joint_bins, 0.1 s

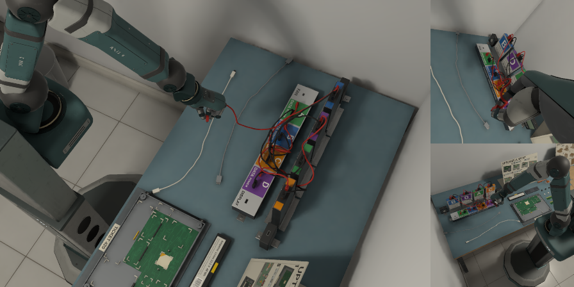R joints 58 20 129 6 -2, 300 -362 248, -12 16 -98, 53 -82 -20, 0, tips 16 37 124, 16 55 125, 6 45 63. Torso joints 768. Base. Camera -227 -801 1431, 35 28 -89, 51 -86 -7

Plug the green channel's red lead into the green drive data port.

127 129 127 128 129 0 128 128 128 128 128 128 128 128 128 128 134 128 128
